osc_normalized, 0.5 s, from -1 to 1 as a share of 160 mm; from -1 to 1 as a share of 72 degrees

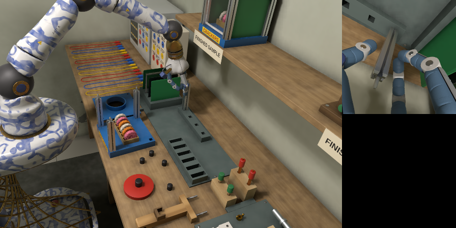R 654 22 130, 22 0 -97, -1 100 -1, 23, tips 0 -45 146, 7 3 147, -6 3 147. Base. Camera 168 -888 737, 36 72 -59, 91 -40 7

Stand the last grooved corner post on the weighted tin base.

[0.129, -0.014, -0.096, 0.000, 0.000, 0.000, 0.95, 0.000, 0.052, 0.002, 0.000, 0.000, 0.000, 0.000, 0.000, 0.000, 0.000, 0.000, 0.000]
